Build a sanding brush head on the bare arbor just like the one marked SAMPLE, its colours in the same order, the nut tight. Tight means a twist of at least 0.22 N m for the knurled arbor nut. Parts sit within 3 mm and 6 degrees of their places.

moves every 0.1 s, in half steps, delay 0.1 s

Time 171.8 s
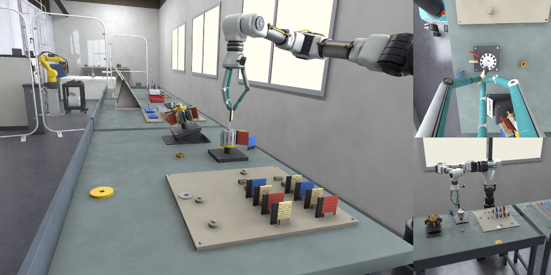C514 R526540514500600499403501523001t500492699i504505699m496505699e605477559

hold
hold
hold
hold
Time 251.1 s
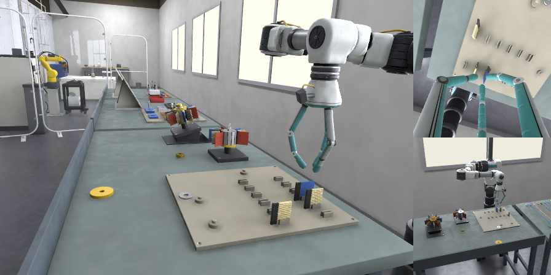C514 R568557409500600500481500598023t500482699i515509700m485509699e560478500

R510504488499490502500e497578493
hold
hold
hold
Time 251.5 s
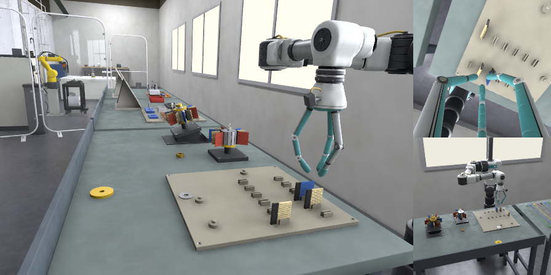C514 R570558407500600500475500597023t500482699i515509700m485509699e559490498

hold
hold
B500499501
R505498496 B501497502
R505498496500502500500 B501495504
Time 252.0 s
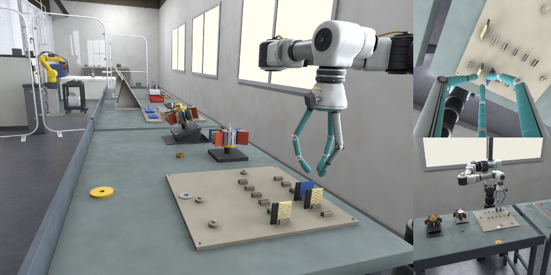C514 R570558407500600500475500597023t500482699i515509700m485509699e559490498

R506498494 B501494506
R508498495500504500500 B502492508
R510498492500506500500 B503490510
R511500490500506500500 B503488511
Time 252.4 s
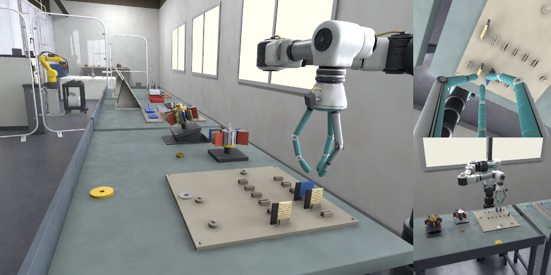C514 R570558407500600500474500597023t500482699i515509700m485509699e557490498

R511500491500506500500 B503487512
R514498490500508500500 B503486513
R514498487500508500500 B504485514
R515498486500508500500 B504485515
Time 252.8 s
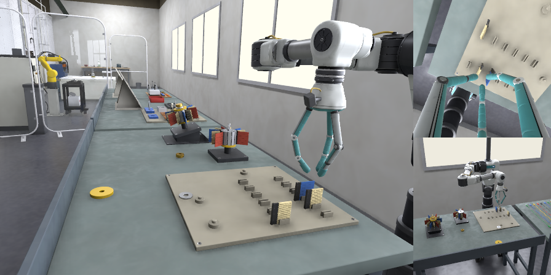C514 R569558407500600500474500597023t500482699i515509700m485509699e552491497

R515498486500508500500 B504484516
R517498487500508500500 B504484516
R517498488500508500500 B504484516
R515498487500508500500 B504484515
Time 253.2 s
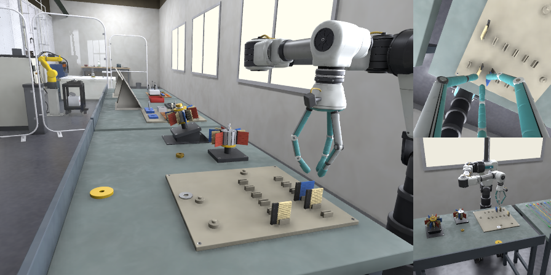C514 R569558407500600500474500597023t500482699i515509700m485509699e545491495

R516498487500508500500 B504484515
R516498487500508500500 B504485514
R515498489500508500500 B504486514
R515498489500508500500 B503487513
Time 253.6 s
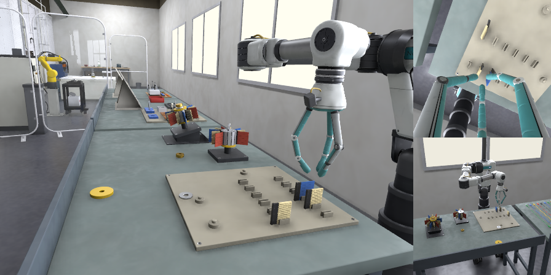C514 R569558407500600500474500596023t500482699i515509700m485509699e540491493

R512498489 B503488511
R511498491500506500500 B502490509
R511498491 B502492508
R510498492500504500500 B502494507
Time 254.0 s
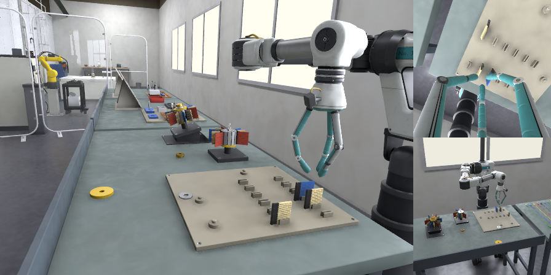C514 R569558407500600500474500597023t500482699i515509700m485509699e535491491

B501495505
hold
R504498498500502500500
hold
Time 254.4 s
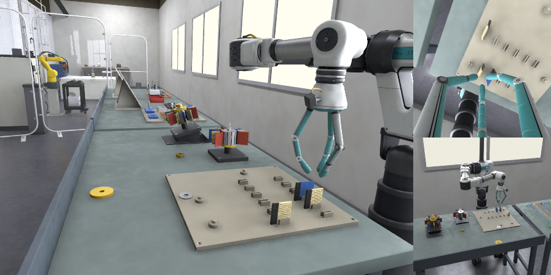C514 R570558406500600500474500597023t500482699i515509700m485509699e534491490

hold
hold
hold
R504512498500496500500
